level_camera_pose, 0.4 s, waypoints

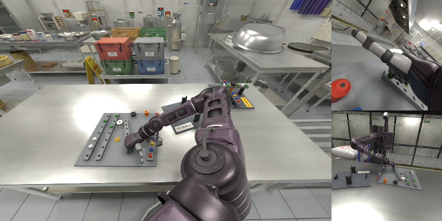R -171 520 246, -30 95 -13, -87 -33 -38, 2, tips 103 20 36, 17 35 53, 4 34 54, -8 33 49, -16 33 46. Base. Head -52 44. Camera 535, 0 70 72, 100 0 0
R457630311470595487413467462002t500500500i500500500m500500500r500500500l500500500 B500500500 E500500

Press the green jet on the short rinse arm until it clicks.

R457633311470595487413467462002t500499501r500499500l501500500
